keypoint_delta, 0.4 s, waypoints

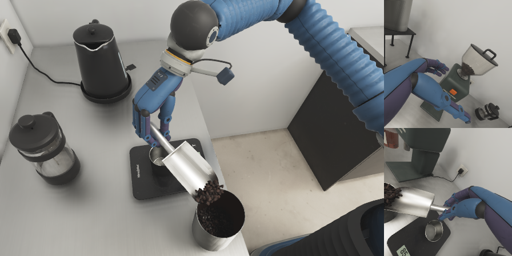R -28 436 311, 11 98 -15, -82 0 -57, 3, tips 15 35 145, 22 59 143, 6 48 142, -11 50 138. L 125 229 -95, -75 30 59, 58 -15 80, 116, tips 15 27 139, 23 -111 142, 6 -111 142, -11 -112 137. Camera 641, 6 79 61, 100 -8 0

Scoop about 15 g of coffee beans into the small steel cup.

R481499573493501490497501501t500518497i498481492m500495498r500497499 L500500501500500499500500499
